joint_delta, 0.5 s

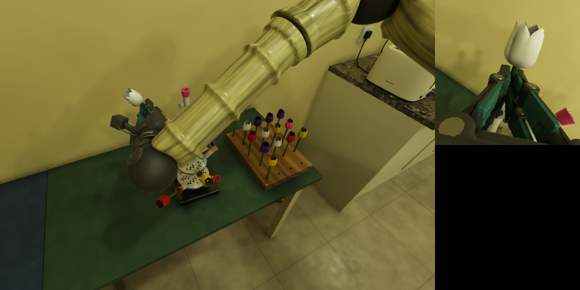R joints 112 22 52 102 35 100 90, 896 -167 361, 75 -64 -18, -46 -69 56, 5. Torso joints 732. Base. Camera 506 109 706, 38 -58 -72, -82 -57 3

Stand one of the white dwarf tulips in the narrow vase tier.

R495503495505494501507520 B500500500
